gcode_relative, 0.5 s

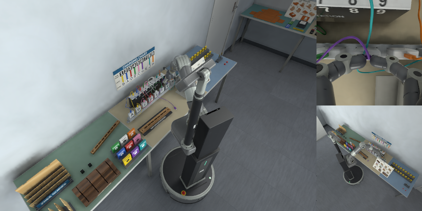R 720 -117 129, 33 8 -94, 34 -94 4, 5, tips 0 -17 158, 30 125 157, 0 11 161, -30 121 161. Base. Camera -527 623 1442, 58 -29 -76, -45 -89 0

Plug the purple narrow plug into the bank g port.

G91 G1 X0.2 Y0.1 Z-9.8 A-0.1 B0.3 C0.0 S0.0
M100 (thumb) 0.0 -1.8 0.4
M100 (index) 0.0 0.9 -1.2
M100 (middle) 0.0 1.4 2.1
M100 (ring) 0.0 2.9 -2.3
